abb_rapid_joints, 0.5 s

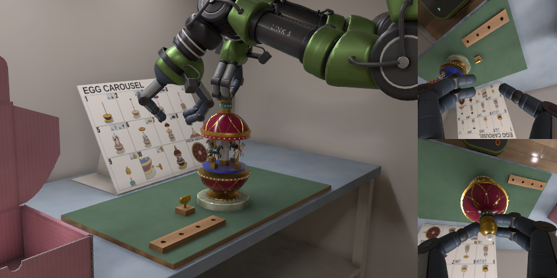R joints -37 18 90 -38 -110 -80, 518 30 257, 10 11 -99, -29 95 8, 19, tips 0 -19 129, 12 18 131, -12 17 130. L joints 0 -11 119 -24 -70 -117, 487 232 241, 28 -20 -94, 58 82 0, 35, tips 0 27 129, 12 -26 131, -12 -25 130. Torso joints 818. Base. Camera -168 923 422, 62 -75 -22, -77 -64 3
T_ROB_R: MoveAbsJ [-36.7,17.9,90.0,-38.3,-110.0,-80.1], vmax, fine, tool0;
T_ROB_R: g_MoveTo 19.0;
T_ROB_R: Set_thumb [0.0,-18.7,128.9];
T_ROB_R: Set_index [11.5,17.6,130.8];
T_ROB_R: Set_middle [-11.5,17.2,130.3];
T_ROB_L: MoveAbsJ [-0.5,-11.4,118.9,-23.6,-70.1,-116.9], vmax, fine, tool0;
T_ROB_L: g_MoveTo 34.8;
T_ROB_L: Set_thumb [0.0,26.6,129.2];
T_ROB_L: Set_index [11.5,-25.5,130.9];
T_ROB_L: Set_middle [-11.5,-25.1,130.5];
Set_torso [818.0];
Set_base [0.0,0.0,0.0];

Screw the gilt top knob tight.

T_ROB_R: MoveAbsJ [-35.3,14.0,95.5,-34.0,-95.0,-103.3], vmax, fine, tool0;
T_ROB_R: g_MoveTo 25.9;
T_ROB_R: Set_thumb [0.0,-21.7,129.0];
T_ROB_R: Set_index [11.5,21.2,130.9];
T_ROB_R: Set_middle [-11.5,19.8,130.4];
T_ROB_L: MoveAbsJ [-0.5,-11.3,118.9,-23.6,-70.1,-116.8], vmax, fine, tool0;
T_ROB_L: g_MoveTo 34.9;
T_ROB_L: Set_thumb [0.0,26.7,129.2];
T_ROB_L: Set_index [11.5,-25.3,130.9];
T_ROB_L: Set_middle [-11.5,-24.8,130.5];
Set_base [-0.1,0.0,0.0];
